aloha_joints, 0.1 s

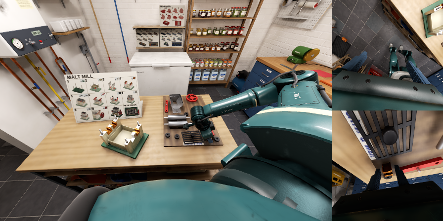R joints 85 76 -123 120 -117 87 -9, 269 -426 33, -22 -42 -88, 88 -48 0, 39. L joints 128 70 -93 127 122 -108 62, 298 272 368, 0 0 -100, 0 -100 0, 110. Torso joints 481. Base. Head -32 43. Camera 100 -44 555, 62 -39 -68, -53 -85 0
[2.235, 1.213, -1.615, 2.212, 2.122, -1.884, 1.083, 1.00, 1.491, 1.318, -2.150, 2.098, -2.047, 1.510, -0.152, 0.35, 0.481, 0.000, 0.000, 0.000, -0.556, 0.749]

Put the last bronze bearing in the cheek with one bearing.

[2.235, 1.214, -1.615, 2.212, 2.122, -1.884, 1.083, 1.00, 1.482, 1.312, -2.153, 2.089, -2.052, 1.499, -0.149, 0.35, 0.481, 0.000, 0.000, 0.000, -0.553, 0.748]
